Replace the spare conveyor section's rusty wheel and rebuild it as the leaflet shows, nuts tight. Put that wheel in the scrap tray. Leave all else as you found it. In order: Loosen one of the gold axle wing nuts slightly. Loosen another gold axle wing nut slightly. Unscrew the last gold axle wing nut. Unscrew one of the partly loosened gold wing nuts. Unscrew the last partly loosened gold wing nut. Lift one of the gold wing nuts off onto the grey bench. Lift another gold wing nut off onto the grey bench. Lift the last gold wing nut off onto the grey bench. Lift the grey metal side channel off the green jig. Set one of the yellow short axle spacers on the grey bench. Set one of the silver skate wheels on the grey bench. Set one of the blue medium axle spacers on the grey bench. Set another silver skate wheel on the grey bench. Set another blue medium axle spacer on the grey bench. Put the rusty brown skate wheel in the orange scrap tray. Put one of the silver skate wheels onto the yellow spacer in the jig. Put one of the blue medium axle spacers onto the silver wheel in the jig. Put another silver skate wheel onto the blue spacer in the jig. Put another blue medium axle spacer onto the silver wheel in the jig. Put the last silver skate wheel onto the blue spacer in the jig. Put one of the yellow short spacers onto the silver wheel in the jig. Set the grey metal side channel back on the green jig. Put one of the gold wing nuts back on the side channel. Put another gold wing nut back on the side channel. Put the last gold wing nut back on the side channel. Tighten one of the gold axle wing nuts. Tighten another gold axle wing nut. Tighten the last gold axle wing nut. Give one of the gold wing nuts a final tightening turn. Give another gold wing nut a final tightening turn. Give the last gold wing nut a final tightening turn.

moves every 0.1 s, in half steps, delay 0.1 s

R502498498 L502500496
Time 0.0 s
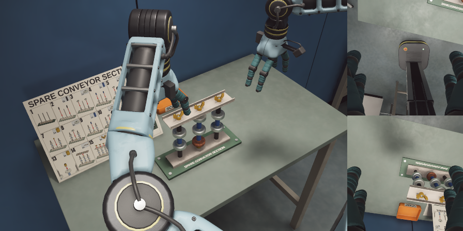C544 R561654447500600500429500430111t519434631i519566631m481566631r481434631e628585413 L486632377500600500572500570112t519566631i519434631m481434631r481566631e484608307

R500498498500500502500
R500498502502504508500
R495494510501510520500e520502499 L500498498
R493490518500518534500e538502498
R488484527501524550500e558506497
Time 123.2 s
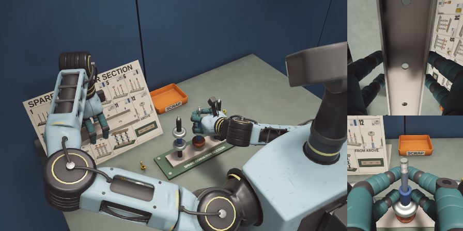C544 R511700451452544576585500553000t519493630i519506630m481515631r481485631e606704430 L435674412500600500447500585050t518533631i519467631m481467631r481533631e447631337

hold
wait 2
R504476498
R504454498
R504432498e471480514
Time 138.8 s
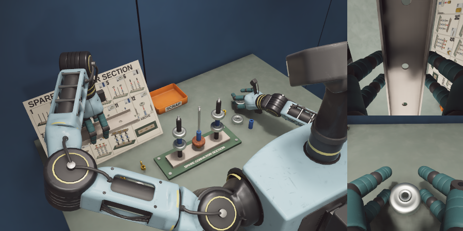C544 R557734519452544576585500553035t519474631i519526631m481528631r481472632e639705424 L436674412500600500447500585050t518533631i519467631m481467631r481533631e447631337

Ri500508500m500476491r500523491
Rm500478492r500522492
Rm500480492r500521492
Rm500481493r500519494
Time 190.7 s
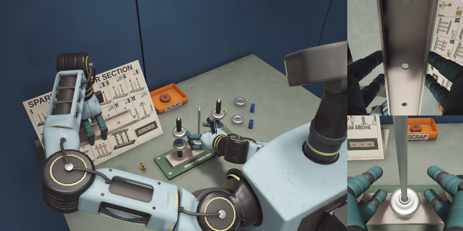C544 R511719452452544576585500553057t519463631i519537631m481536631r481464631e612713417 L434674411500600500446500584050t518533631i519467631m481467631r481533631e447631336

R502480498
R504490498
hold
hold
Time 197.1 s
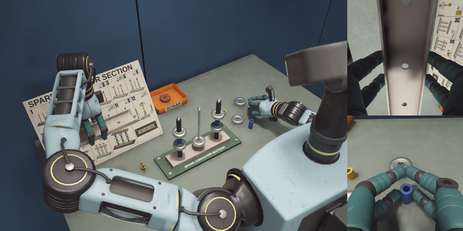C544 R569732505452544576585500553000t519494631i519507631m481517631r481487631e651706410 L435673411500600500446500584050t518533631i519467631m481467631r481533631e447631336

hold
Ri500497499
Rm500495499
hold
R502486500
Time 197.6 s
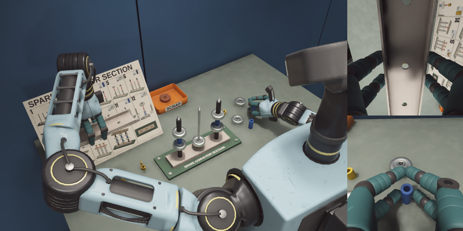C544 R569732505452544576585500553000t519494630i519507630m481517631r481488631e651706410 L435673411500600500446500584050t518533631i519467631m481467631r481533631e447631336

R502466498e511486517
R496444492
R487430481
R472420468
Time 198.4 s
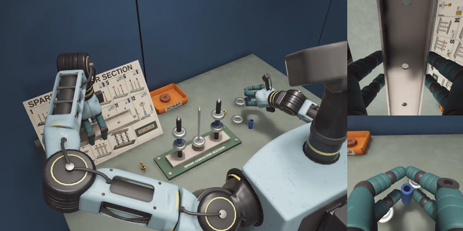C544 R560711496453544576585500553000t519494630i519507631m481517631r481488631e650705413 L435673411500600500446500584050t518533631i519467631m481467631r481533631e447631336

R440410434 Lt501480495i499530490m499530491r499470489
R440410434 Li499530490m499530491r499470489
R440410434e417508541 Li499530491m499530492r499470490
R438410432e407502547 Lt500481496i499530491m499530491r499469490
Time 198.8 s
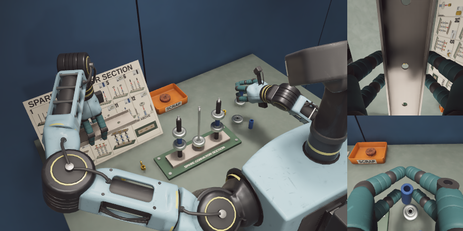C544 R549695485453544577585500553000t519494630i519507631m481517631r481488631e640708417 L434674411500600500446500584049t519533631i519467631m481467631r481533630e447631336

R438410434e397494548 Li499530490m499530491r499469490
R438412434e387488544 Li499531490m499531491r499470490
R438414432e386478539
R432428430 Li499530491m499530491r499470490
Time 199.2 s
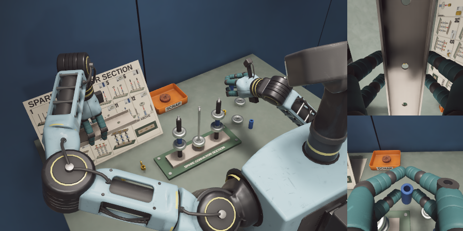C544 R538680473453544577585500552000t519494630i519507631m481517631r481488631e623708425 L434674411500600500446500584049t519533631i519467631m481467631r481533630e447631336

R424448428 Li499530491m499530491r499470490
R416474427 Li499530490m499530491r499470490
R410496427e408482489
R416508431500498500500e425484484
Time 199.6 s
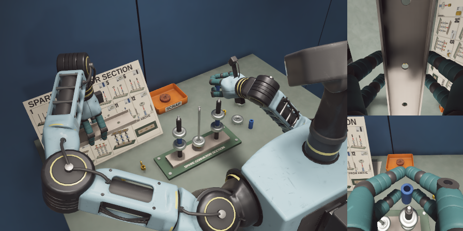C544 R524672461453544577585500552000t519494630i519507631m481517631r481488631e603704428 L434674411500600500446500584049t519533631i519467631m481467631r481533630e447631336

R431510442e441488485
R454508459
R477504479
hold
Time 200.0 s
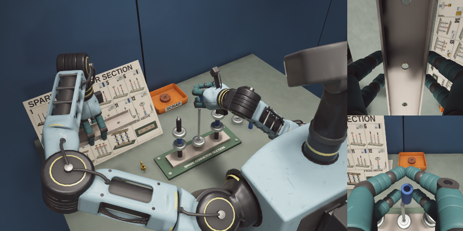C544 R511673451453544577585500553000t519494630i519507631m481517631r481488631e591702426 L434674411500600500446500584049t519533631i519467631m481467631r481533630e447631336

hold
hold
hold
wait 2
R502502498502500498500
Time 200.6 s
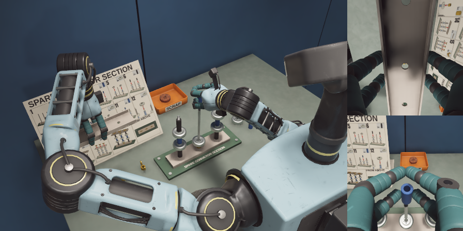C544 R511674451452544576585500553000t519494630i519507631m481517631r481488631e590702425 L434674411500600500446500584049t519533631i519467631m481467631r481533630e447631336

R502506496
R502508496502500498500
R502510496
R502510498
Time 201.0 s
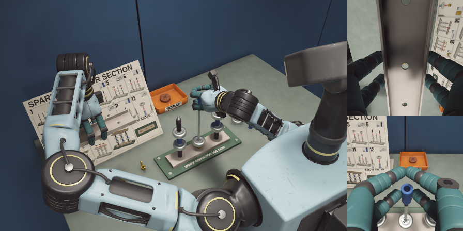C544 R511675451453544577585498553000t519494630i519507631m481517631r481488631e591702425 L434674411500600500446500584049t519533631i519467631m481467631r481533630e447631336

R504510498
R504510498
R504512498
R504512498
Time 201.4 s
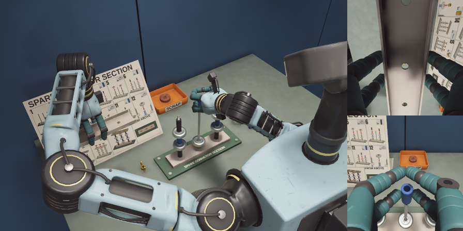C544 R511677451453543577585498553000t519494630i519507631m481517631r481488631e592703425 L434674411500600500446500584049t519533631i519467631m481467631r481533630e447631336

R504512498
R504512498
R504512498
R504510500
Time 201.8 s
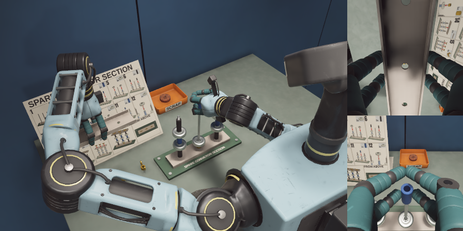C544 R511679450453543577585498553000t519494630i519507631m481517631r481488631e593704424 L434674411500600500446500584049t519533631i519467631m481467631r481533630e447631336

R504510500
hold
hold
hold
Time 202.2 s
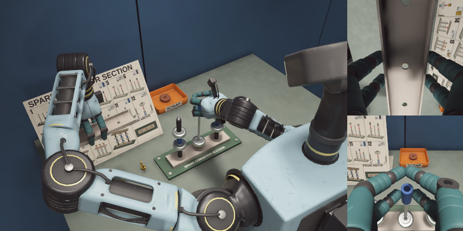C544 R511681451453543577585498553000t519494630i519507631m481517631r481488631e594705424 L434674411500600500446500584049t519533631i519467631m481467631r481533630e447631336

hold
R504518498
R504538498e522508497
R504560498e532514494
R504570498e537516490
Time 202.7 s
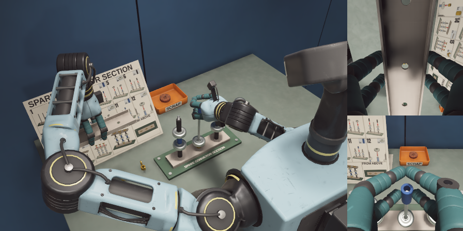C544 R511685451453543577585498553000t519494630i519507631m481517631r481488631e596706423 L434673411500600500446500584049t519533631i519467631m481467631r481533630e447631336

R504578498500500500500e537520486
R504580498e537518486
R504578498e535516486
R504578498e531514488
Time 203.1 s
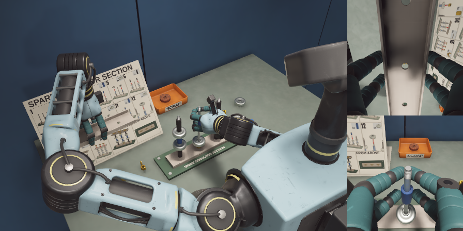C544 R511697451453543577585498553000t519494630i519507631m481517631r481488631e603709421 L434674411500600500446500584049t519533631i519467631m481467631r481533630e447631336

R504572496e527512488
R504566498e523510489
R504550498
R504534498
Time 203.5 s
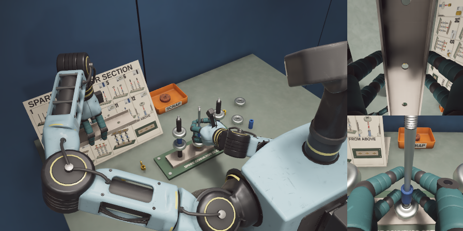C544 R511710450453543577585498553000t519494630i519507631m481517631r481488631e608712419 L434674411500600500446500584049t519533631i519467631m481467631r481533630e447631336

R504516498
hold
hold
hold
hold
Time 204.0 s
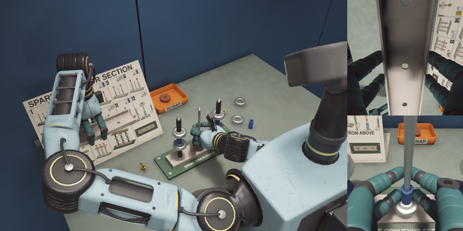C544 R511715450453543577585498553000t519494630i519507631m481517631r481488631e610712418 L434674411500600500446500584049t519533631i519467631m481467631r481533630e447631336

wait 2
Rt500497500i500501499m500498499r500500499
Rt500489501i500509501m500503500r500494500
Rt500484501i500515501m500506500r500490501
Ri500514501m500506500r500490501
Rt500492500r500494500
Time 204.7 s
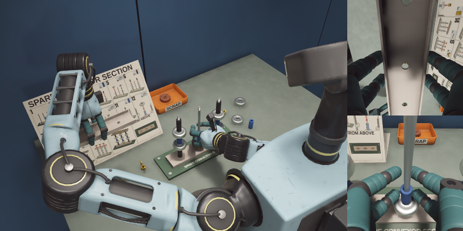C544 R511715450453544577585498553012t519485631i519514631m481519631r481483631e610712418 L434674411500600500446500584049t519533631i519467631m481467631r481533630e447631336

hold
hold
hold
hold
R502476498t500488500i500512500m500511500r500488500
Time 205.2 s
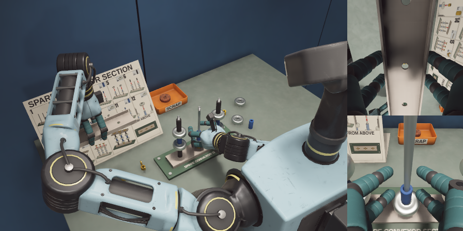C544 R511715450453544577585498553029t519477631i519523631m481523631r481477631e610712418 L434674411500600500446500584049t519533631i519467631m481467631r481533630e447631336

R502452498t500486500i500514500m500514500r500486500
R502424500e471486514
R502406500r500493500e463482520
R502396500e455478521
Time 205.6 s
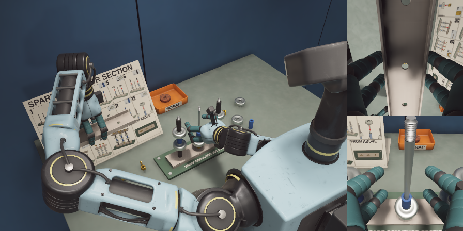C544 R511706450453544577585498553054t519464631i519535631m481535631r481465631e608712419 L434673411500600500446500584049t519533631i519467631m481467631r481533630e447631336

R504394498e449476519
R504392498e445472519
R504394500e443468519
R508404504e449468519
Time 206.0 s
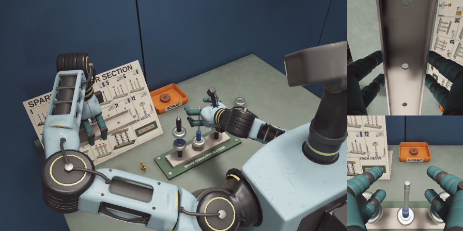C544 R511690450453544577585498553057t519463631i519536631m481537631r481463631e599708423 L434674411500600500446500584049t519533631i519467631m481467631r481533630e447631336

R513420513e465472520
R526446530e493482520
R543468549e523492521
R560486572e551502523
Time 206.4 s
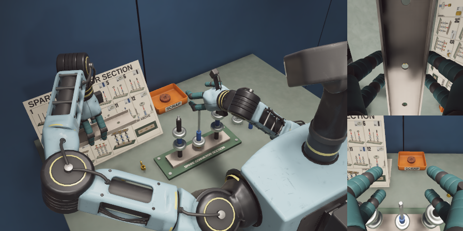C544 R513675454453544577585498553057t519463631i519536631m481537631r481463631e593703426 L434674411500600500446500584049t519533631i519467631m481467631r481533630e447631336

R573494586e569504522
R579502597e579506519
R581510597e583506515
R575528594e588510503
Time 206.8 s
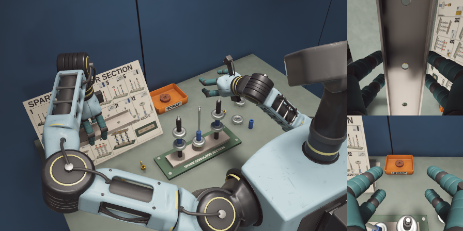C544 R525674469453544576585498553057t519463631i519536631m481537631r481463631e604703430 L434673411500600500446500584049t519533631i519467631m481467631r481533630e447631336

R569548588500502502500e589512493
R561568582e587514481
R556582575e584512475
R552590573
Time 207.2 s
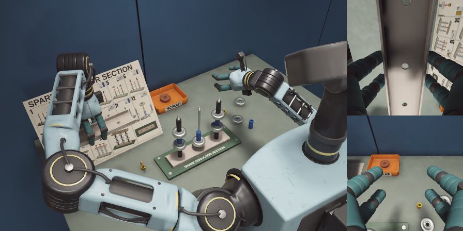C544 R535681483453544576585499553057t519463631i519536631m481537631r481463631e620706429 L434674411500600500446500584049t519533631i519467631m481467631r481533630e447631336

R552592571500500500500
R552592571
R552592571
R550594571e541496488
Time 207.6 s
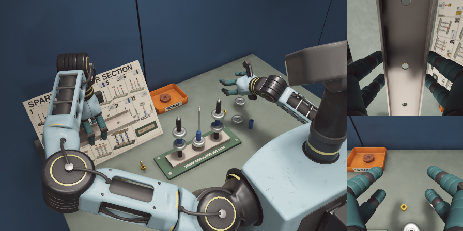C544 R544700498453544576585499553057t519463631i519536631m481537631r481463631e632707424 L434674411500600500446500584049t519533631i519467631m481467631r481533630e447631336

R550594569
R550592569500500502500
R548590567
R541576556
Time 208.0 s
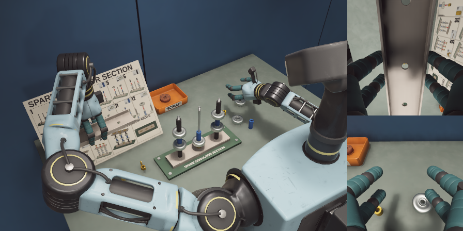C544 R553716511452544576585500553057t519463631i519536631m481537631r481463631e638706423 L434673411500600500446500584049t519533631i519467631m481467631r481533630e447631336

R532560544
R521536525
hold
hold
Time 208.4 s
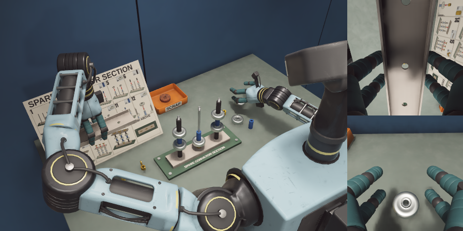C544 R558725518452544576585500553057t519463631i519536631m481537631r481463631e639705423 L435673411500600500446500584049t519533631i519467631m481467631r481533630e447631336

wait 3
R500498498
R500500498
R500500498
hold
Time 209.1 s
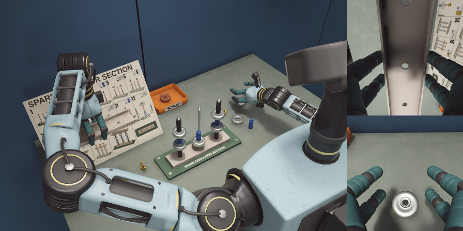C544 R558726519452544576585500553057t519463631i519536631m481537631r481463631e639706423 L435673411500600500446500584049t519533631i519467631m481467631r481533630e447631336

hold
R502516498
R502532496
R502544496e490508493
R502542496e492506496
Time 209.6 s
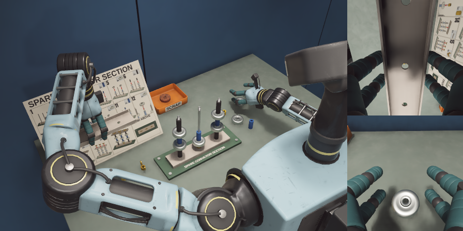C544 R557729519452544576585500553057t519463631i519536631m481537631r481463631e638706422 L435673411500600500446500584049t519533631i519467631m481467631r481533630e447631336

R504528498
hold
hold
R502500498
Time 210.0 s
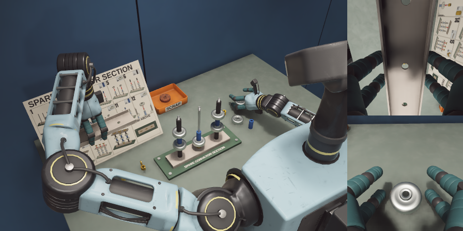C544 R558734518452544576585500553057t519463631i519536631m481537631r481463631e638707421 L434674411500600500446500584049t519533631i519467631m481467631r481533630e447631336

hold
Rt500506500i500494500m500494500r500506500
Rt500512500i500488500m500488500r500512500
Rt500506500i500495500m500495500r500505500
Rt500508499i500487498m500487498r500513498
